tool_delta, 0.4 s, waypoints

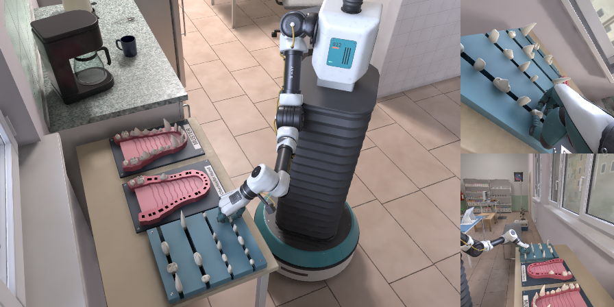R -7 1147 856, -12 98 13, -92 -6 -39, 2, tips 18 33 106, 19 56 108, 7 44 71, -10 40 64, -21 39 58. Base. Camera 1145, 0 69 72, 100 0 0

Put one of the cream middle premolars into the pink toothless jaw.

R482508465499500492498t500502499i501495498m500500496r500500496l500500497 B500500500
